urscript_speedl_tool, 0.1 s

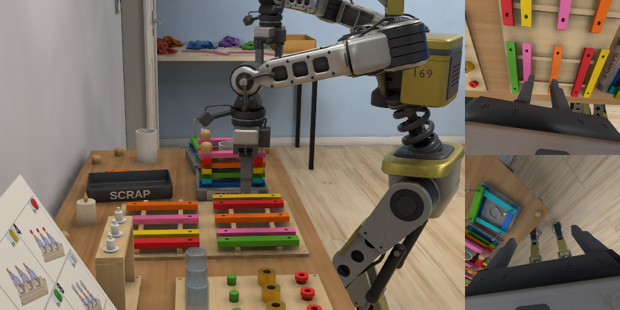R 109 266 1833, 0 100 0, 50 0 87, 110. L 32 402 1193, 0 100 0, 9 0 100, 32. Base. Camera 509, 0 28 96, 100 -1 0

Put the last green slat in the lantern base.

speedl(in_tool([0.000, 0.000, 0.000, 0.00, 0.00, 0.00]), a=5) # right
rq_move(0) # right
speedl(in_tool([-0.050, -0.186, 0.097, 0.00, 0.01, -0.37]), a=5) # left
rq_move(181) # left
set_base([0.000, 0.000, 0.00])
